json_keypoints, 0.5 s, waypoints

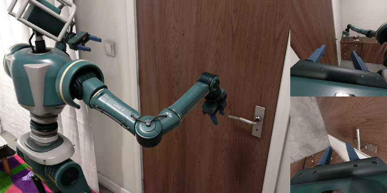R 442 -579 1075, 44 -2 -90, 90 0 44, 45. L 365 92 1298, 22 -97 -11, -94 -18 -29, 81. Camera -547 -1076 1666, 67 61 -41, 66 -75 -3
{"right": {"points": [389.2, -577.2, 1182.9, 413.0, -578.9, 1060.8, 471.8, -579.2, 1089.8]}, "left": {"points": [338.9, 208.0, 1311.1, 317.1, 82.6, 1283.0, 412.5, 100.5, 1312.6]}}

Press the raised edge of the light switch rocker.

{"right": {"points": [388.9, -577.4, 1182.9, 412.7, -579.1, 1060.8, 471.4, -579.5, 1089.9]}, "left": {"points": [362.1, 229.6, 1299.2, 406.0, 118.7, 1275.6, 439.5, 137.4, 1282.4]}}
